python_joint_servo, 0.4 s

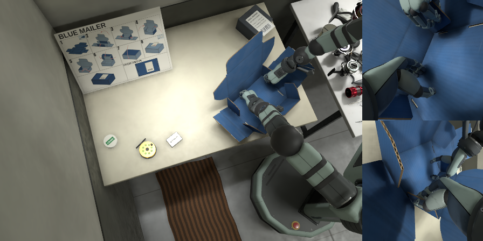R joints 118 15 10 101 -8 -1 -97, 508 -173 49, 27 -28 -92, 18 95 -24, 0, tips 14 29 104, 17 39 104, 4 40 103, -10 41 101. L joints 103 -4 30 86 10 15 -33, 524 -32 14, 0 0 -100, -81 59 0, 46, tips 11 -8 104, 18 -67 105, 3 -66 104, -10 -68 102. Torso joints 757. Base. Camera 478 509 1291, 18 -22 -96, -80 -60 -1
right.servo_j([2.054, 0.266, 0.178, 1.771, -0.138, -0.018, -1.694])
right.gripper.move(0.000)
right.move_thumb(0.014, 0.029, 0.104)
right.move_index(0.017, 0.039, 0.104)
right.move_middle(0.004, 0.040, 0.103)
right.move_ring(-0.010, 0.041, 0.101)
left.servo_j([1.795, -0.075, 0.532, 1.503, 0.167, 0.258, -0.583])
left.gripper.move(0.046)
left.move_thumb(0.011, -0.008, 0.104)
left.move_index(0.018, -0.067, 0.105)
left.move_middle(0.003, -0.066, 0.104)
left.move_ring(-0.010, -0.068, 0.102)
torso.move(0.757)
base.move(0.000, 0.000, 0.000)

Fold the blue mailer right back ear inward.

right.servo_j([2.043, 0.268, 0.176, 1.786, -0.129, 0.036, -1.680])
right.move_thumb(0.015, 0.056, 0.091)
right.move_index(0.015, 0.023, 0.096)
right.move_middle(0.004, 0.038, 0.102)
left.servo_j([1.758, -0.079, 0.516, 1.478, 0.159, 0.269, -0.594])
left.gripper.move(0.031)
left.move_thumb(0.013, -0.017, 0.104)
left.move_index(0.017, -0.065, 0.105)
left.move_middle(0.003, -0.066, 0.105)
torso.move(0.755)
